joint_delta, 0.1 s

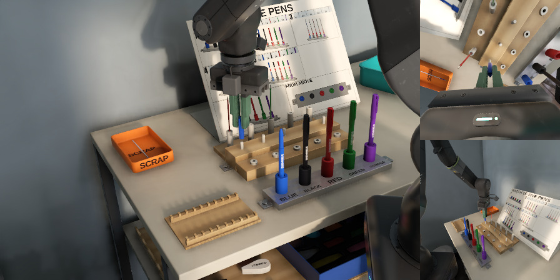R joints 29 35 96 0 49 78, 421 -270 104, 0 0 -100, -96 28 0, 10. Torso joints 441. Camera 257 629 550, 22 -85 -47, -97 -21 -7

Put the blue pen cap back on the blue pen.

R495447500500554391490
